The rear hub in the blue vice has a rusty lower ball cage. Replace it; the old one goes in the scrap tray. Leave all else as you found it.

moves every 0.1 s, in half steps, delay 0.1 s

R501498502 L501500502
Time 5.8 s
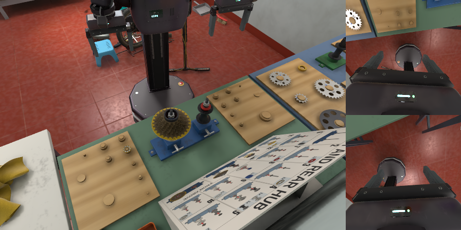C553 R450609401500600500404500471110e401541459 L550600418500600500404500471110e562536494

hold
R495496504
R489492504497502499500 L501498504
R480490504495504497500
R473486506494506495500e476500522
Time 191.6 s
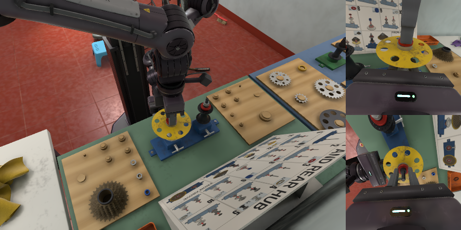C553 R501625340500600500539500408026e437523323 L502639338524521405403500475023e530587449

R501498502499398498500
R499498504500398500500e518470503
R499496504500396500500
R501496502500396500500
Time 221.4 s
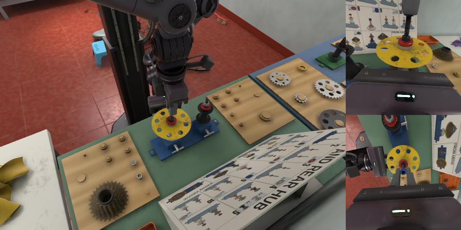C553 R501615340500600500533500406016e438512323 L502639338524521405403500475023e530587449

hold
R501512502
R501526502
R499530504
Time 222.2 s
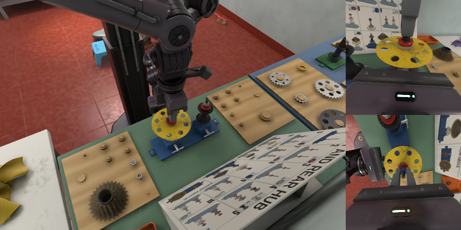C553 R501623340500600500533500406016e439517323 L502639338524521405403500475023e530587449

hold
hold
R501500502500500500515
R501500502500500500510
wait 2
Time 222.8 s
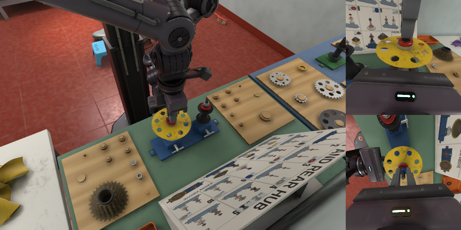C553 R501623340500600500533500406024e440517323 L502639338524521405403500475023e530587449

hold
hold
hold
hold
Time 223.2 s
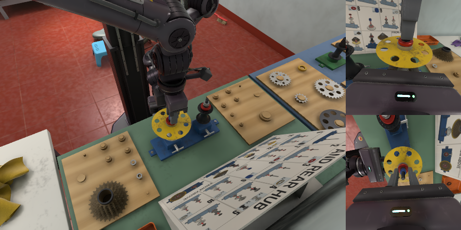C553 R501623340500600500533500406026e440517323 L502639338524521405403500475023e530587449

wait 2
R499476503500494500500
R499454503500488500503e495466497
R499444503500486500500
R494448500498484501500
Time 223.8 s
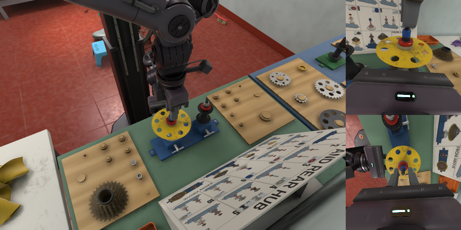C553 R501616340500600500540500408029e438511323 L502639338524521405403500475023e530587449

R475460487500482500500
R451476471500480500500
R430494457500474500500
R419510450500470500500e428486491
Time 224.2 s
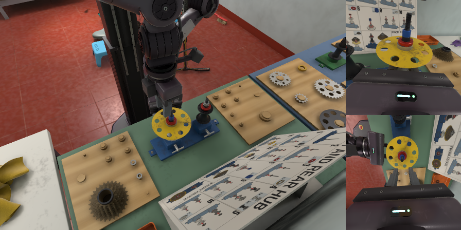C553 R491610334500600500555500416029e427506321 L502639338524521405403500475023e530587449

R422530451500468500500
R432548456500466500500
R443568465500464500500e457544497
R454580473498464501500e468562498 Le502500499
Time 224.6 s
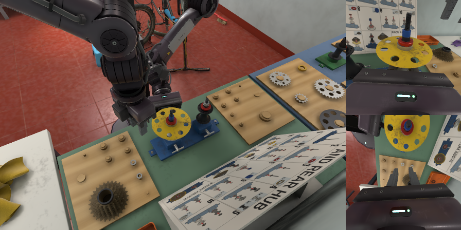C553 R476621324501600501574500433029e415509320 L502639338524521405403500475023e530587449

R464590480498466501500e484566501
R477594486500466500500e501568504
R486596494500468500500e513568507
R491594499497472499500
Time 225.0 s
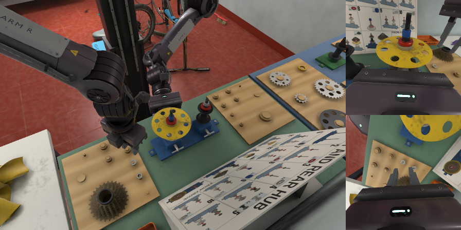C553 R470642320500600501589501454029e413524320 L502639338524521405403500475023e530587449

R496576499497478499500e518550509
R501550502498486501500e511544509
R501524502500494500500
hold
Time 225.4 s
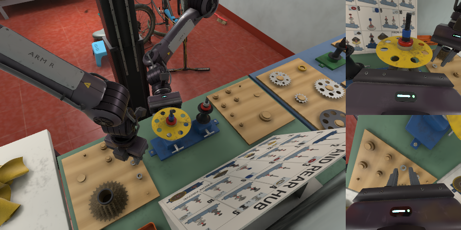C553 R469654319500600501594500465029e416533322 L502639338524521405403500475023e530587449

hold
hold
R501508504
R499516504
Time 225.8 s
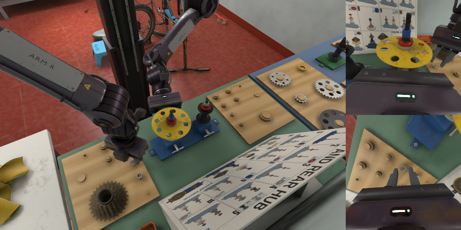C553 R469655319500600501594500465029e416533322 L502639338524521405403500475023e530587449

R499520503
R499516503
R499510504
hold
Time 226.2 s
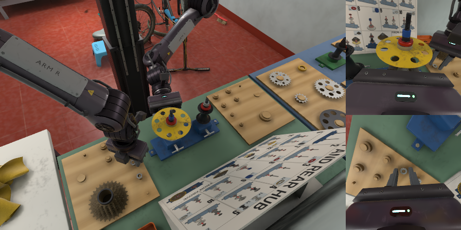C553 R469659320500600501594500465029e417536323 L502639338524521405403500475023e530587449

R501498502
R501496502498500501471
hold
hold
hold
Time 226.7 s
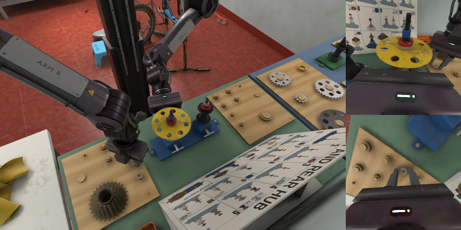C553 R469659320500600500594500465029e417536323 L502639338524521405403500475023e530587449

hold
hold
hold
hold
R501476504500492500500
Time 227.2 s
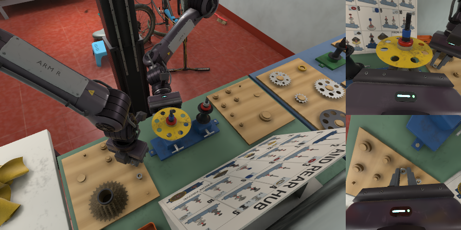C553 R469659320500600500594500465019e417536323 L502639338524521405403500475023e530587449

R501450504500486500500
R503422503500478500500
R506406506500472500500
R511398509500468500500e491436490
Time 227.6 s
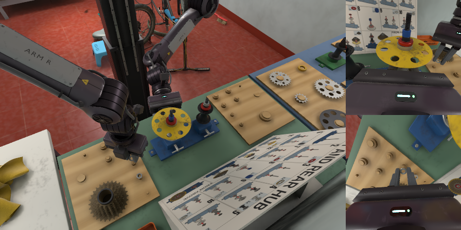C553 R470646320500600500597500477019e412526321 L502639338524521405403500475023e530587449

R517400514501466502500
R525404519501466502500
R533410525500466500500
R543420530500464500500
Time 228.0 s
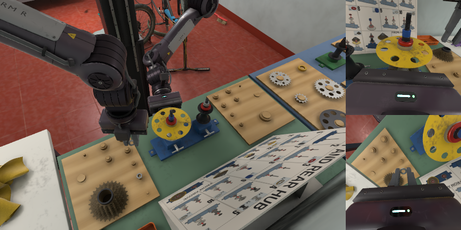C553 R474625323500600500600500503019e412513320 L502639338524521405403500475023e530587449

R551432536501464502500
R564446545501464502500e561468502
R575462552500466500500e578474507
R579482553500468500500e588492512
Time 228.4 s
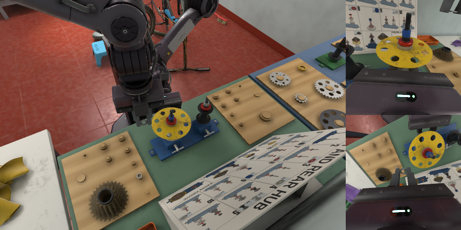C553 R486611331500600500595500530019e425506320 L502639338524521405403500475023e530587449

R574498550500472500500
R552514538500480500500
R526520523499486498500
R509514510499492498500
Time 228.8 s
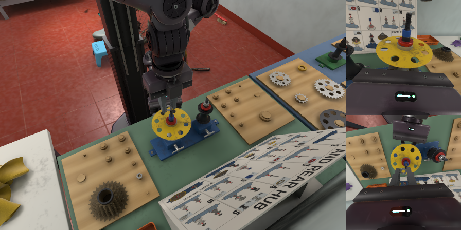C553 R500612340499600500588501547019e438508323 L502639338524521405403500475023e530587449

hold
hold
hold
R499504503
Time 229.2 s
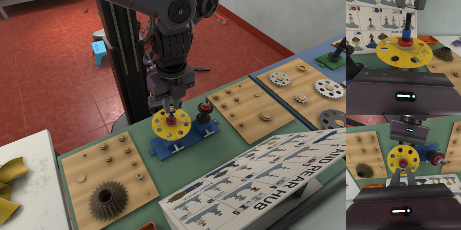C553 R501613340500600500587500549019e438509323 L502639338524521405403500475023e530587449

R499510503
R499512503
R499510503
hold
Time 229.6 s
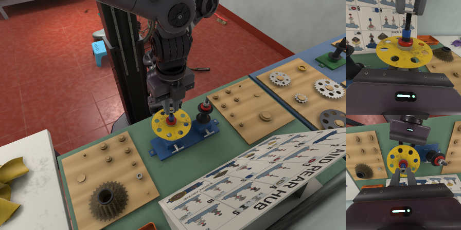C553 R501615340500600500587500549019e439510323 L502639338524521405403500475023e530587449

hold
hold
R501514502
R501526502
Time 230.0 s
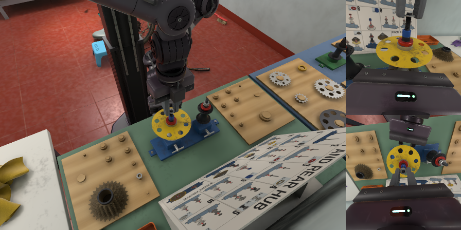C553 R501616340500600500587500549019e439511323 L502639338524521405403500475023e530587449

R499524503
R499516503
hold
hold
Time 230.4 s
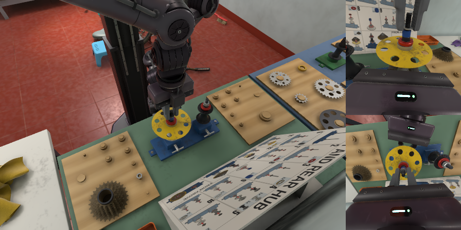C553 R501621340500600500587500549019e440514323 L502639338524521405403500475023e530587449

hold
R501500502500500500514
R501500502500500500510
hold
hold
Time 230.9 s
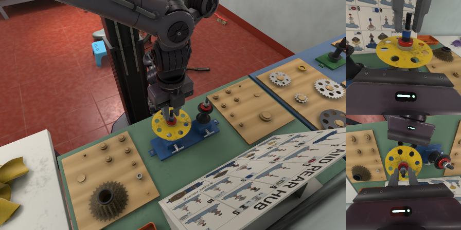C553 R501622340500600500587500549033e440514323 L502639338524521405403500475023e530587449

hold
hold
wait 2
R499476503500492500500
R499456503500486500500
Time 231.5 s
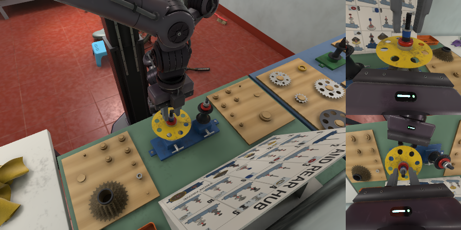C553 R501621340500600500587500550029e439513323 L502639338524521405403500475023e530587449

R498450501500484500500
R492456494500482500500
R477466474500478500500
R462482451501474502500e462472493
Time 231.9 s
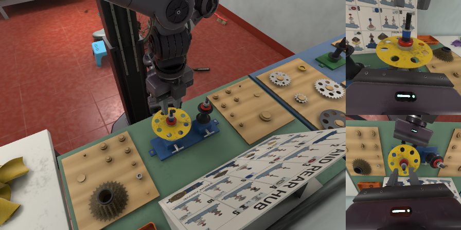C553 R499611338500600500579500561029e435506322 L502639338524521405403500475023e530587449

R450498436501470502500e456478493
R447508431500468500500e454488494
R450520436500466500500
R457530442500464500500
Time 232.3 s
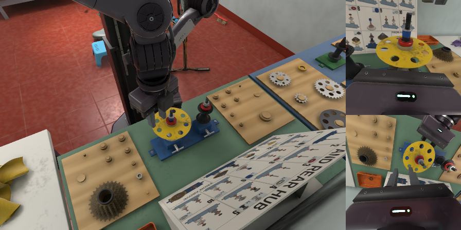C553 R489611324500600500563500578029e425503321 L502639338524521405403500475023e530587449

R462542451500464500500
R466550458500466500500e484534495
R473560467497466499500e484550495
R477568474497466499500e492556496
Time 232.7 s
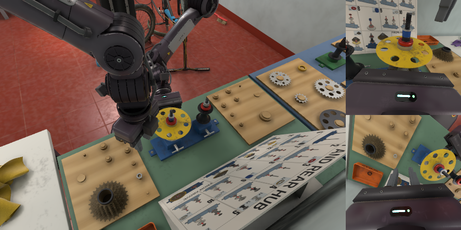C553 R480622313500600501540499592029e421509320 L502639338524521405403500475023e530587449

R483574478498466501500e507552502
R486580483500466500500e509562503
R491588490500466500500e519566507
R494586495499468498500e522568510
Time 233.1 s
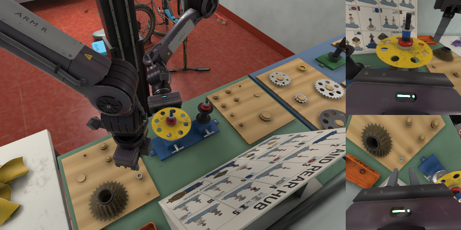C553 R477639308500600501515499599029e423522320 L502639338524521405403500475023e530587449

R498570501497474499500e518556511
R499548503498482501500
R501522502
hold
